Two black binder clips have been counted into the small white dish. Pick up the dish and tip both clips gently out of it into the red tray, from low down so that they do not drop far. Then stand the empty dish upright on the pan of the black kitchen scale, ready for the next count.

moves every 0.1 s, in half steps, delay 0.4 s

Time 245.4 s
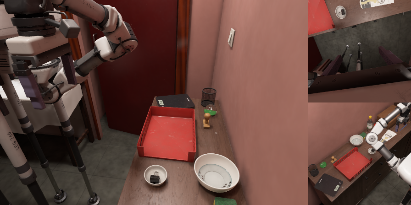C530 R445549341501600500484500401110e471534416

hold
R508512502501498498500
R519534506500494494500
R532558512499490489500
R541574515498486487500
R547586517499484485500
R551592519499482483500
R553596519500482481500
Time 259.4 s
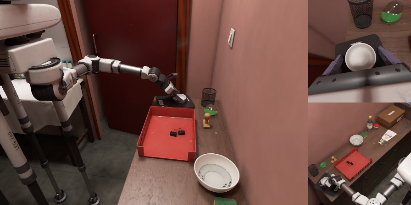C530 R539641500570571507510500400110e409585504

R468444496e465470505
R459438497
R451434495
R449434494
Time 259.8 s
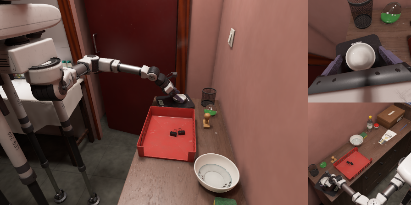C530 R538639499570571507510500400110e407584505

R451440495500502500500
R458452495
R466466495
R480480498
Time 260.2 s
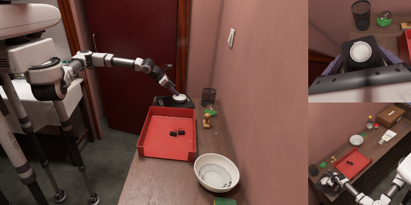C530 R529626499570571507510500400110e398576506

R492492499
hold
hold
hold
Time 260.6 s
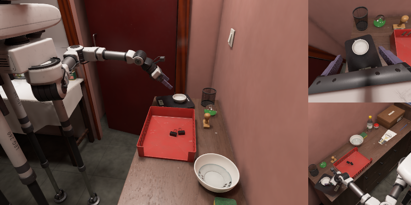C530 R520615498571570507509500400110e388570505

hold
hold
hold
hold
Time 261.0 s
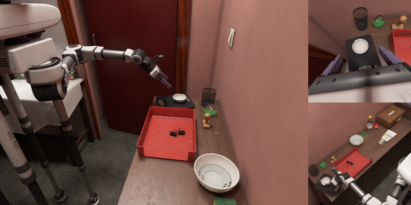C530 R519614498571571507509500400110e387569505

hold
hold
hold
hold
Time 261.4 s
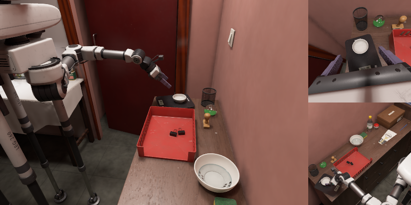C530 R519614498571571507509500400110e387569505

hold
hold
hold
hold
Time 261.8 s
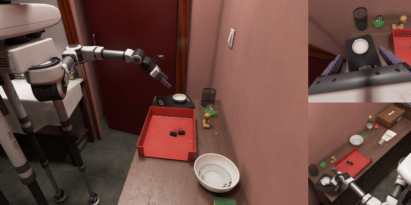C530 R519614498571571507509500400110e387569505

done
